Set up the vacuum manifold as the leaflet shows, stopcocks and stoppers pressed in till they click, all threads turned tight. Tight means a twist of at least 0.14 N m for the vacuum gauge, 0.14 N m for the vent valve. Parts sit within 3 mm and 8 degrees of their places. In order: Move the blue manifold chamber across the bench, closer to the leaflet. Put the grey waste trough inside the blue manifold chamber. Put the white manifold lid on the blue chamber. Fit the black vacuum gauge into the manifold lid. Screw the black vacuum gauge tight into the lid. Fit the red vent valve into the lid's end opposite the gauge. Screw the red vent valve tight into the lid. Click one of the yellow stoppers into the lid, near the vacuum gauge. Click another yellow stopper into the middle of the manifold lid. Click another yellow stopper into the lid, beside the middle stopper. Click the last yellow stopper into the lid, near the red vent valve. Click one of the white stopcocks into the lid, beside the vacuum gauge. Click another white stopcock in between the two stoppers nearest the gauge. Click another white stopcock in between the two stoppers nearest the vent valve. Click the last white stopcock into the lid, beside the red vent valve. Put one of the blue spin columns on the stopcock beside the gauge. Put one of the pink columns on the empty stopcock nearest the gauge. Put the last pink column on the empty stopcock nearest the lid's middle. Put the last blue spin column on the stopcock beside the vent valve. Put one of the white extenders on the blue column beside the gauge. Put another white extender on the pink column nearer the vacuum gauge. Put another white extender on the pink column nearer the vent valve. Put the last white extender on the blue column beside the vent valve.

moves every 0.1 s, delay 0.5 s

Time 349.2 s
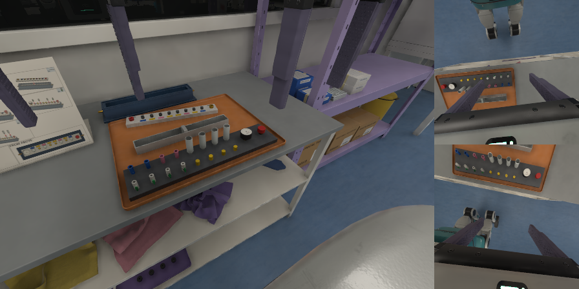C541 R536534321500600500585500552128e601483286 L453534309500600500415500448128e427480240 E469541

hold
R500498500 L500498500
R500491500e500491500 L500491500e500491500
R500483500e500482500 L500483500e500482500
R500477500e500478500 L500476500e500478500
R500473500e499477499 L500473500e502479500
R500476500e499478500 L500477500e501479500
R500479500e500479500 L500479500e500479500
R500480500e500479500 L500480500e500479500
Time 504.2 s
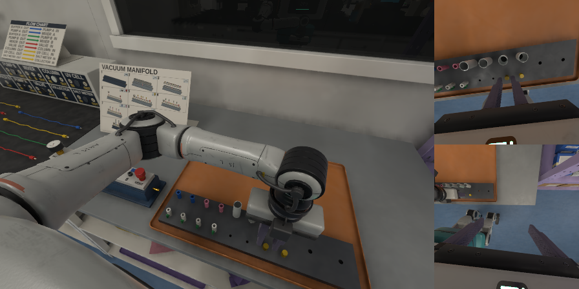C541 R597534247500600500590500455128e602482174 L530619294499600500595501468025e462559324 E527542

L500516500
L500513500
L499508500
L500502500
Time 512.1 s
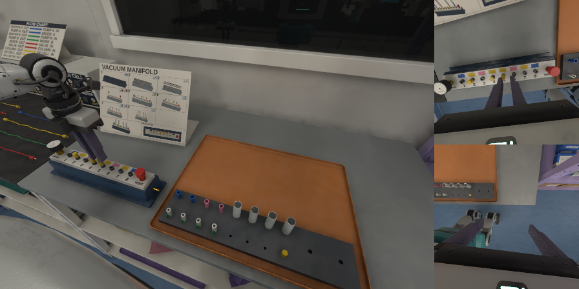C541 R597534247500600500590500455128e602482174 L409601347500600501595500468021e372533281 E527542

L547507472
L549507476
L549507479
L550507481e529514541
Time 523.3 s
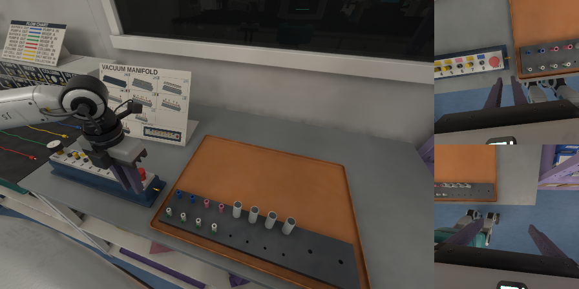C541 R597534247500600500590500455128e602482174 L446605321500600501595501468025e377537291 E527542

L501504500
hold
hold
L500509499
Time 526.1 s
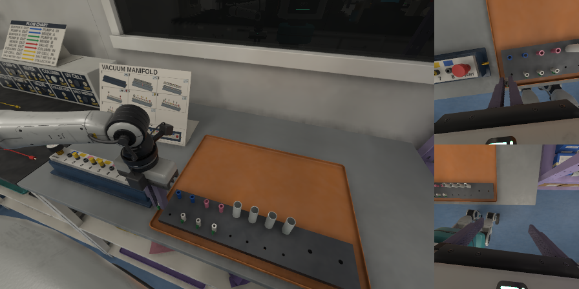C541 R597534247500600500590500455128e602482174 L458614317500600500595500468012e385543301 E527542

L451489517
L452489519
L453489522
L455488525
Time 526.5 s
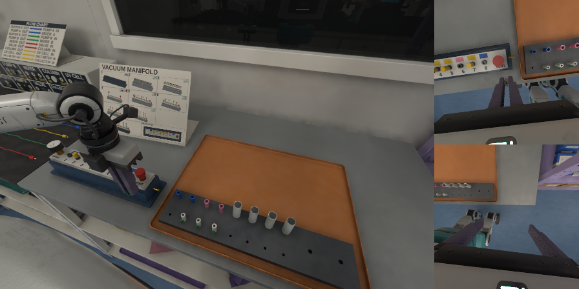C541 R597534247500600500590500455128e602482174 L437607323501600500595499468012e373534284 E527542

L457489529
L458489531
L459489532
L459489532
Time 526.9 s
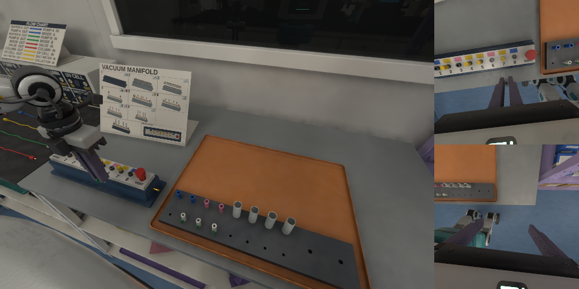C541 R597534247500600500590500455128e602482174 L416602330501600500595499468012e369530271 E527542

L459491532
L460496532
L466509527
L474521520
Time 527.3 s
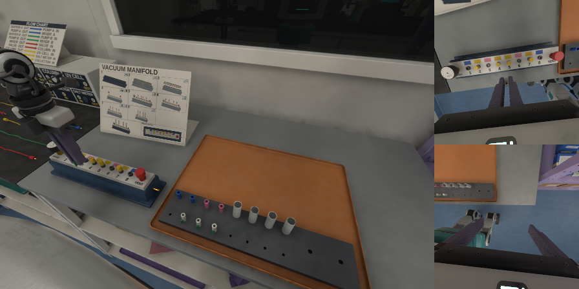C541 R597534247500600500590500455128e602482174 L397597342501600499595499468012e369530272 E527542

L486524512
L496522505
L500514501
L501506500
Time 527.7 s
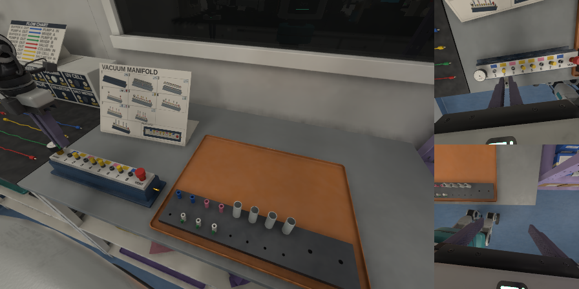C541 R597534247500600500590500455128e602482174 L379593355501600499595498468012e372533281 E527542

hold
hold
hold
L500504500
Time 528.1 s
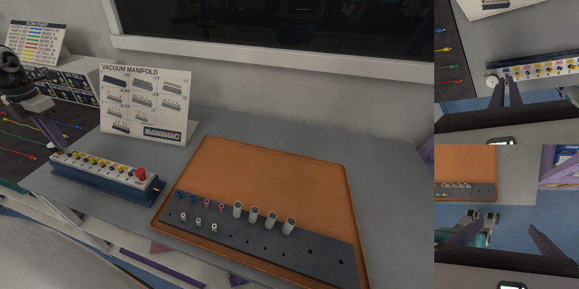C541 R597534247500600500590500455128e602482174 L371602361500600500595500468012e374535286 E527542

L500507500
L500508500
L500508500
hold
hold
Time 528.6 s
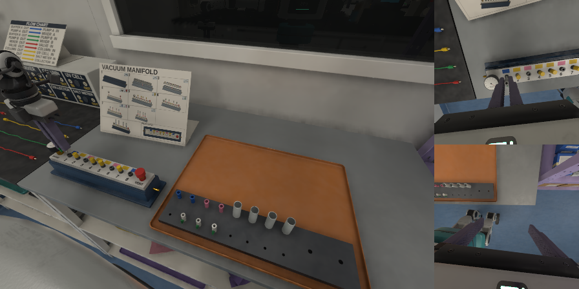C541 R597534247500600500590500455128e602482174 L372604361500600500595500468012e374535286 E527542

hold
L500503500
L500506500
L500507500
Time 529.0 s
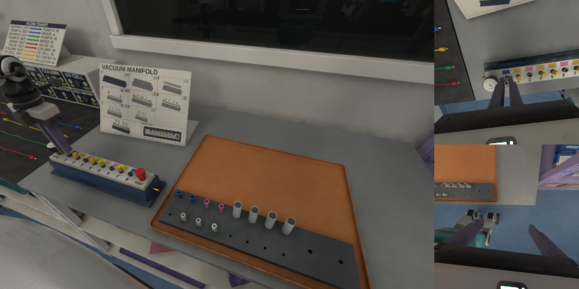C541 R597534247500600500590500455128e602482174 L372607361500600500595500468012e374535286 E527542

L500508500
L500510500
L500513500
hold
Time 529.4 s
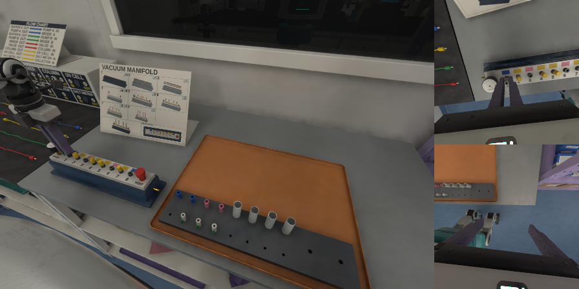C541 R597534247500600500590500455128e602482174 L372608361500600500595500468012e374535286 E527542

hold
hold
L500506500
L500501500499500500510
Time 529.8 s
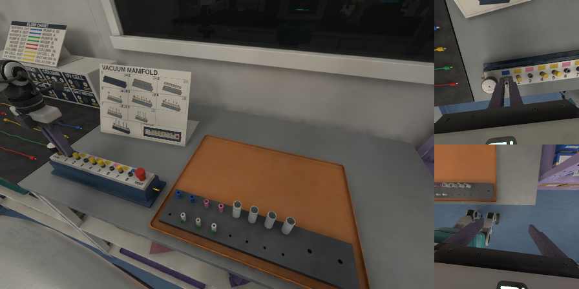C541 R597534248500600500590500455128e601482174 L371609361500600501595500469012e374535286 E527542

L500500500499500500508
hold
hold
hold
hold
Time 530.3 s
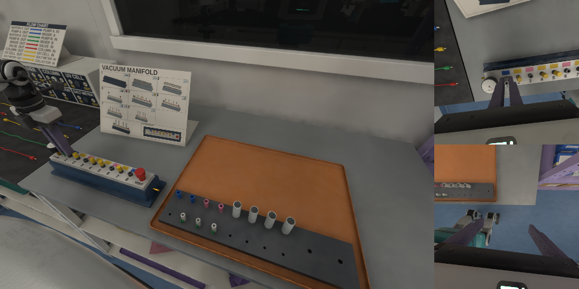C541 R597534247500600500590500455128e602482174 L371609361500600500595500468012e374535286 E527542

hold
hold
L500488500
L501476498500500500504
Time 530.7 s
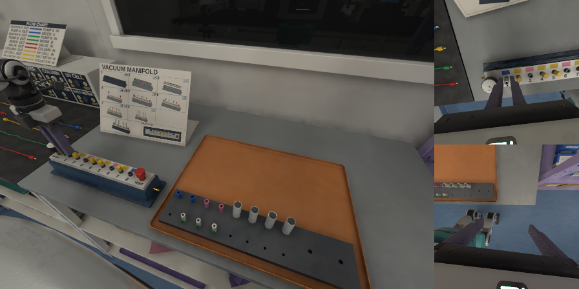C541 R597534247500600500590500455128e602482174 L372609361500600500595500468020e375535286 E527542

L509470490
L519471481e491496482
L530482471
L537497465
L541506463
L544508465
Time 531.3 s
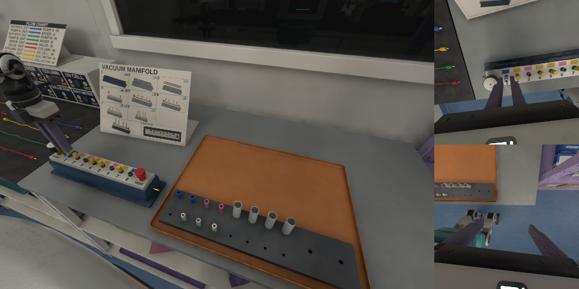C541 R597534247500600500590500455128e602482174 L372604360500600500595500468020e374534285 E527542

L548509470
L550509475
L552509478e501503506
L553509481e503507514
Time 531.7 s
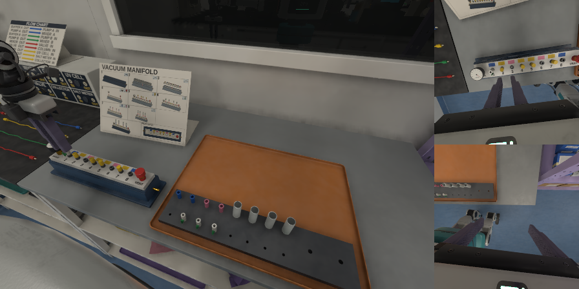C541 R597534247500600500590500455128e602482174 L384596349499600500595501468024e370531275 E527542

L553509482e506508521
L553509482e507508524
L553509481500501499500
L553508481
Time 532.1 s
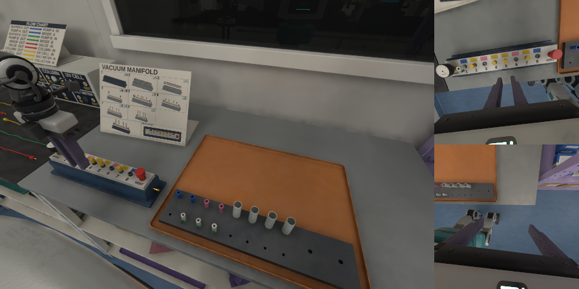C541 R597534247500600500590500455128e602482174 L404599336499600500595501469024e369529270 E527542

L553508482
L553508482
L552509482
L551510482e535519541
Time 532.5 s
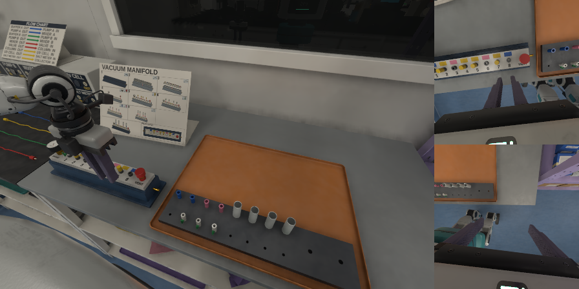C541 R597534247500600500590500455128e602482174 L427603328499600500595501469024e371532278 E527542

L549513483e538517538
L544516485
L531518490
L517517494
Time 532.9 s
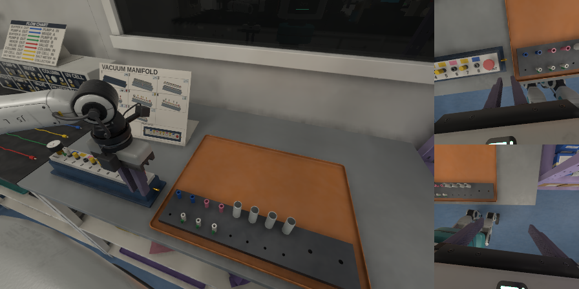C541 R597534247500600500590500455128e602482174 L450606321499600500595501468024e380539295 E527542

L507510497
L502503499
hold
hold
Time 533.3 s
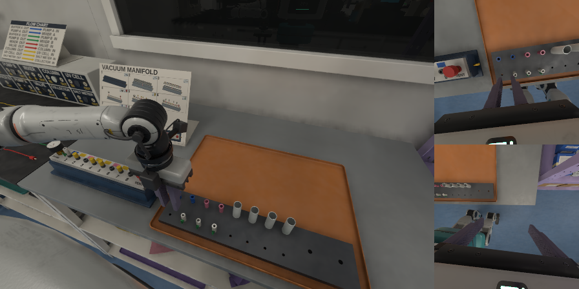C541 R597534247500600500590500455128e602482174 L471612314499600500595501468024e396548312 E527542

L499509501
L500518501
L500520500
L500516500
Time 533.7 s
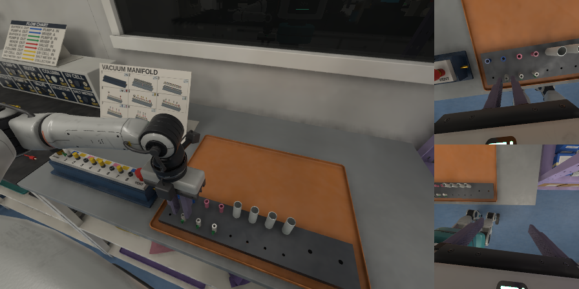C541 R597534247500600500590500455128e602482174 L476617312500600500595500468024e401551315 E527542

L500509500
hold
hold
L500500500500500500476
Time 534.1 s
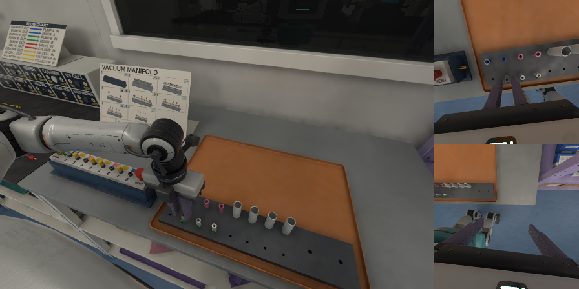C541 R597534247500600500590500455128e602482174 L475621312500600500595500468024e401552314 E527542

hold
hold
hold
hold
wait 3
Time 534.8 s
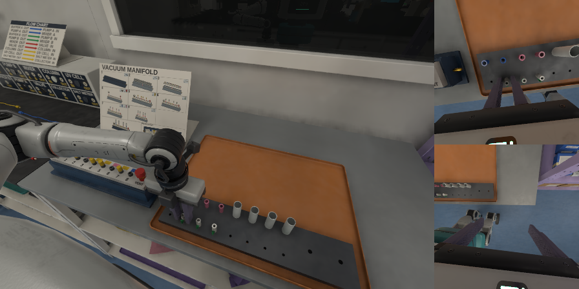C541 R597534247500600500590500455128e602482174 L475625312500600500595500468024e401554314 E527542

L500489500
L498476500
L489466504
L478464508
L465470512
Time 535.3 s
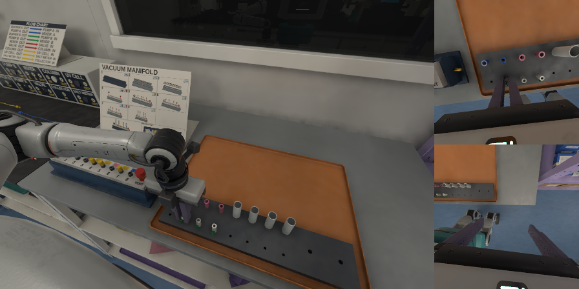C541 R597534247500600500590500455128e602482174 L475625312500600500595500468012e401554314 E527542

L455480516
L449487517
L448490518
L448491518
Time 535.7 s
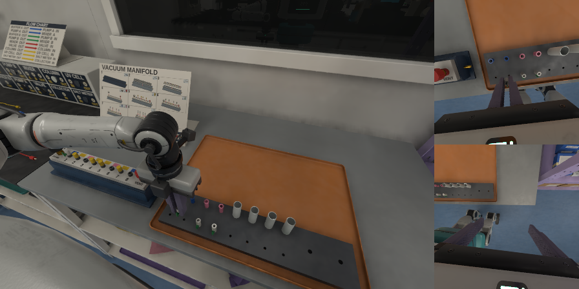C541 R597534247500600500590500455128e602482174 L472614313500600501595500468012e398550313 E527542

L448491518
L448491518
L448491519e487491469
L448491519e490495473
